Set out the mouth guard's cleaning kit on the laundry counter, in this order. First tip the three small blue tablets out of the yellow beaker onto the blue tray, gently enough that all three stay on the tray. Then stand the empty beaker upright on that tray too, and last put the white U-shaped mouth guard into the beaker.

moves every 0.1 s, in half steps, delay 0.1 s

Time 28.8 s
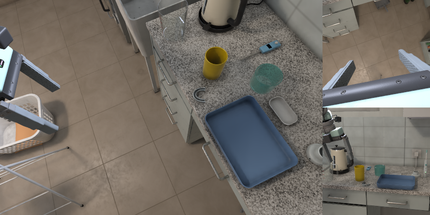C567 R431597294526596487528480406110e376542342

hold
B503503500
B510512500
B520524499
B529534499
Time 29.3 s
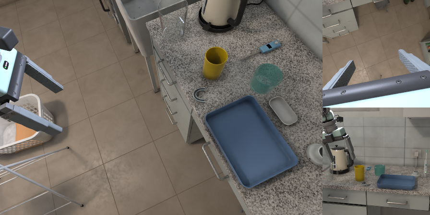C567 R435597293526596487528480406110e379542341

B534540499
B535542499
B534540498
B529534498
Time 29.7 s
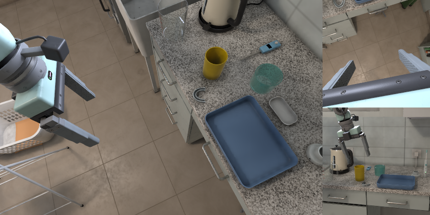C567 R457597286526596487527480406110e399542335

B521525499
B512514500
hold
hold
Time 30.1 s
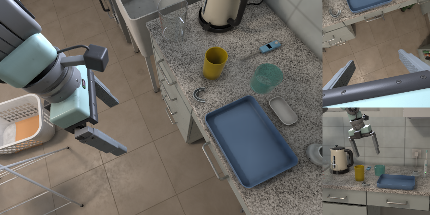C567 R469597282526596487527480406110e414542331

hold
hold
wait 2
R503498500
R509496501501500496500
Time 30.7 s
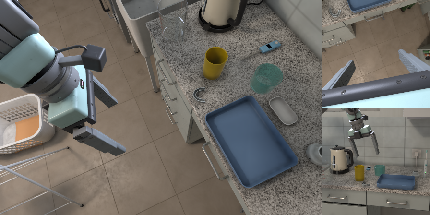C567 R468597282526596487527480406110e414542331

R519490501500500493500
R526486501501500488500
R538482502501500484500
R543480501504500481500
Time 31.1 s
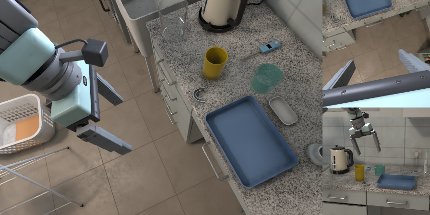C567 R473594283532594487526478406110e414542330

R549474503503500478500
R554470504503500475500
R557468506505500472500
R558470504506500470500
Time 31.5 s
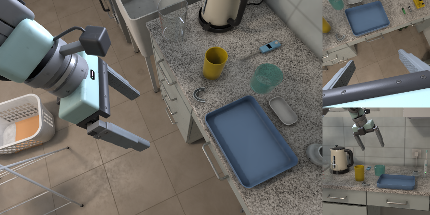C567 R484588283547587490522477405110e415546328

R557474506507500469500
R553478508509502470500e520560489
R549484510509502470500e525574488
R550492513511502471500e525574496
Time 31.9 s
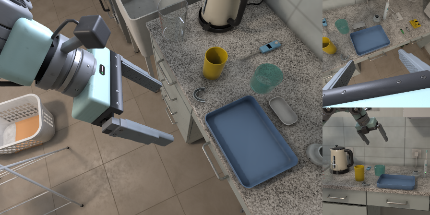C567 R496582285565575494516478404110e417553325

R544502514512504472500e520572499
R542512517511504474500e521578505
R537522521512504476500e522584511
R535536527514502480500e521588515
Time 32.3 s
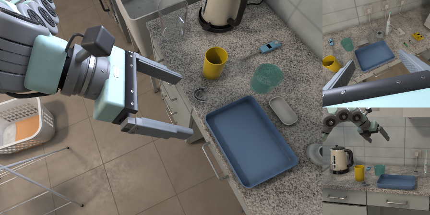C567 R505583288579561498510484402110e422569325

R532542535511502484500e523586523
R531554543511502488500
R529560552509500491500
R526566560509498494500
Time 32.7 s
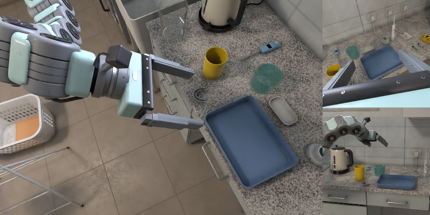C567 R511593296585552501507491401110e427587330

R525568566508498499500
R523572575508496503500e502578536
R520572580505494503500e489574529
R516576592504492508500e492568543
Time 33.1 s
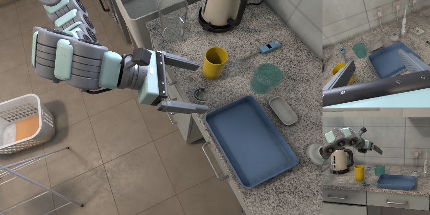C567 R516607310586551505508496400110e432603340

R515572596504490508500e502556550
R511564588503490507500e502548546
R510558587501490508500e499540543
R506558585500490510500e497534539
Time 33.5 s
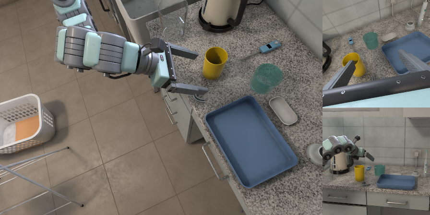C567 R519622330582556511514498401110e431617350

R503550580500488510500e498528535
R500542573500488507500e498522530
R498540562500490507500e496520527
R496532554500492507500e497514522
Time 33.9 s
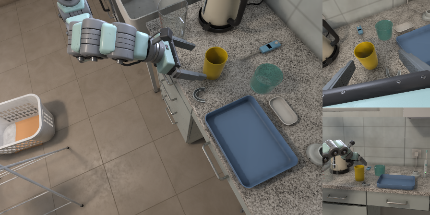C567 R520633347578561517522499402110e430623359

R497522542501494506500e497510515
R498516530500494503500e498508510
R498512520500496503500e501504506
hold
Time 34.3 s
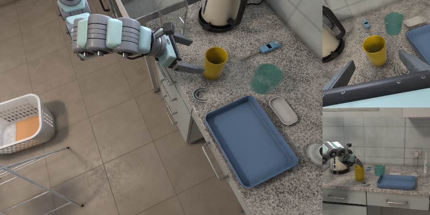C567 R519638355575563520526499403110e429626363

hold
hold
R500500500
hold
R506508502
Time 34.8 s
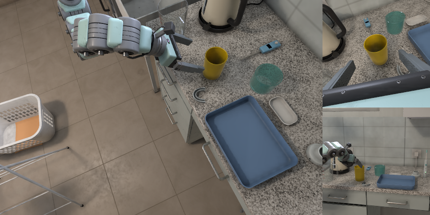C567 R519638356574564520526500404110e429626363

R517516504e500504500
R530528509e503504500
R542538510500500500492e514510508
R552548512e526518518
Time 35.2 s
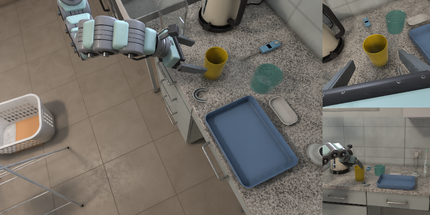C567 R523641357574564521526500404110e430627363

R558552514e533520523
R557554516
R556548515
R547542513
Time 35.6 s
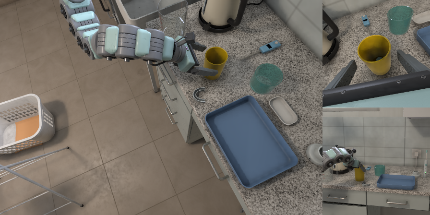C567 R535652359574564522527501404102e437630367

R539532510498502499466
R526520508
R514512505
R504506501
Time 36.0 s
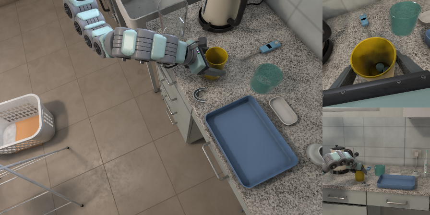C567 R543660362574564521527501404084e443633370

hold
hold
R501492498
R502480494498500499490
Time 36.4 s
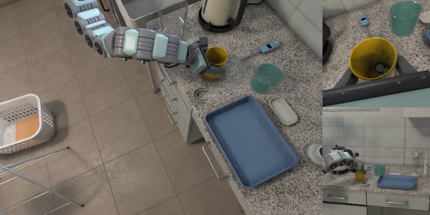C567 R544660362574564521527501404074e443633371

R507458483498502499500
R512444469500506500500
R523446446497516500500
R532458423496528499500e522464479
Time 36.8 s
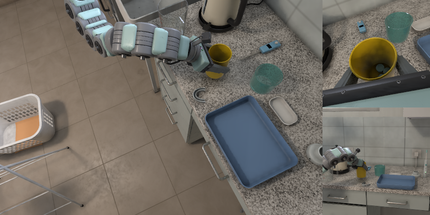C567 R546651357575564517523500403074e445629368

R539474406496540499500e522472489
R540488394494548498500e529482501
R543490391492552497500e538484509
R543490391490552498500e547482513
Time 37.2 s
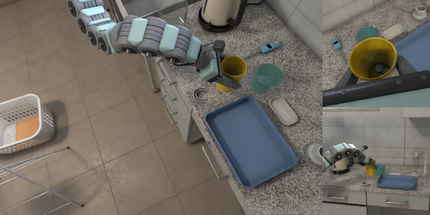C567 R554646336577564494494497400074e452623364

R538496397483542500500e551478514
R532498413476528503500
R522504430464508509500
R518506447452490516500
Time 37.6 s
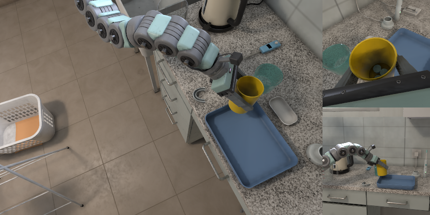C567 R562646316571562467470484406074e462618366

R513510458446480521500
R512514465444474524500
R512516465443470526500
R514514466443470526500
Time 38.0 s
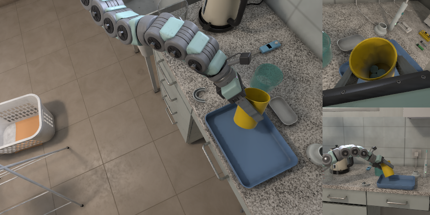C567 R565648306568558456491446416074e468617369

R512514465444470524500
R515512469444470524500
R514512466444470524500
R516510467444470524500
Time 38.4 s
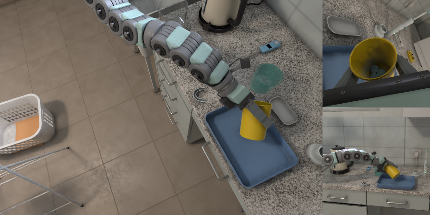C567 R568652299569551449520418446074e472618370

R513512468447472524500
R512514472451474522500
R511508478462480515500
R505504486476486510500
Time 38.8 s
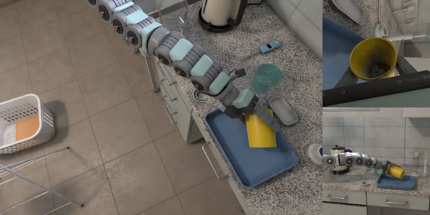C567 R571654292572543445542410484074e475620369

R505498493487492505500
R501500498
hold
hold
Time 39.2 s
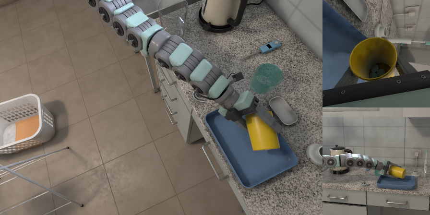C567 R571654291573541445545411494074e476621368

R502502501495498504500
R502502504488496506500
R503506507480492511500
R503508510475488514500
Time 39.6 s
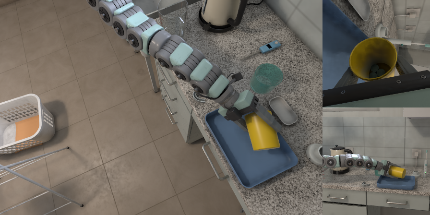C567 R571655291573540445548412500074e476621368

R505508511470486515500
R503506510467484516500
R503508510469484517500
R503506510470486518500
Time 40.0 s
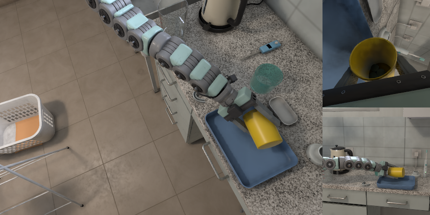C567 R572657293574537444557422524074e475625370

R503504510473488518500
R501504508476488517500
R500502507479490517500
R500502507479490517500
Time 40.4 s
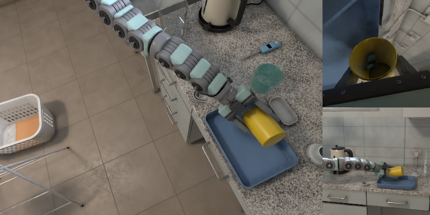C567 R573657295575535444563437544074e475627372

R501502508477490518500
R500502507476488517500
R501500508477488516500
R501500506479490517500
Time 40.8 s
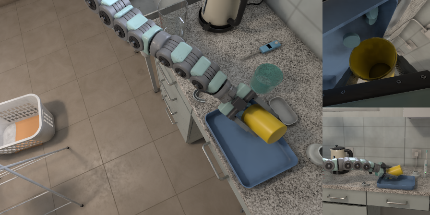C567 R573657297575535444566456561074e474628373

R503498507479490517500
R501498506480490515500
R500500503485492511500
R502498501490496508500
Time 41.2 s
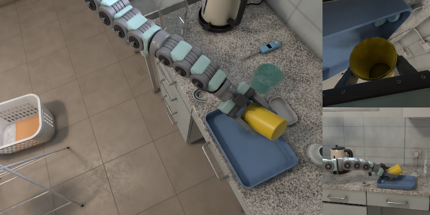C567 R573658298575536444566472570074e474628374

R502496501495498504500
hold
hold
hold
hold
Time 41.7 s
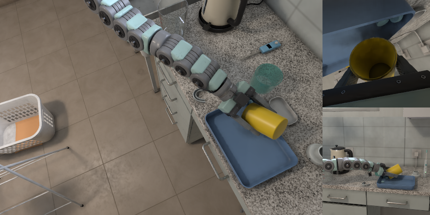C567 R573657299575536444565476572074e474628374

R497498498506504495500
R495496497515508489500
R490492493528514481500
R488488489541520473500
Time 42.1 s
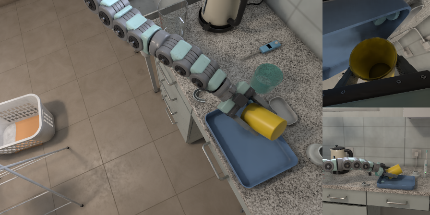C567 R572657298574536444567466566074e474628374

R485488487547524467500
R485490487550524467500
R484490489550524467500
R485486487551526465500
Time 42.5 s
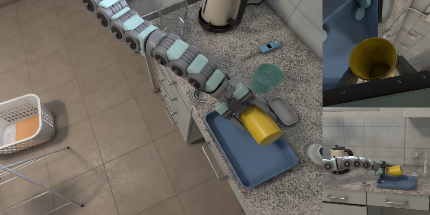C567 R569654296573539444564432536074e472627372

R484488489553526466500
R483490493555526467500
R482490497555528470500
R482496502557528474500
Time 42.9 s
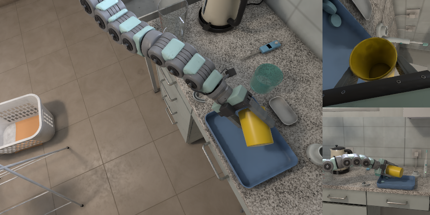C567 R566652294572542445546412493074e470626369

R480496503560528476500
R480496508562528478500
R480496511564530479500
R479498509564530479500
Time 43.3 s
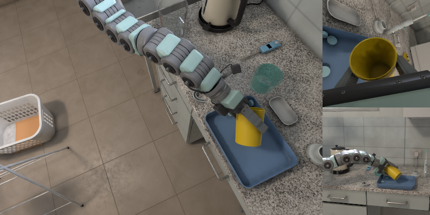C567 R561651295569553451524419446074e469623367

R480496511564528479500
R480494511562528478500
R482492512562528478500
R482496512564528479500
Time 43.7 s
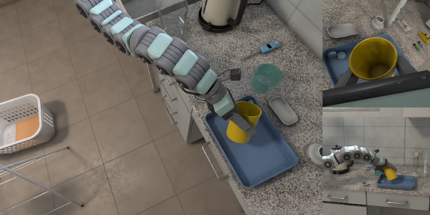C567 R557650298570561463496452412074e467619362

R485500511558526480500
R485508511551522482500
R489524509538516488500
R493534503523510492500
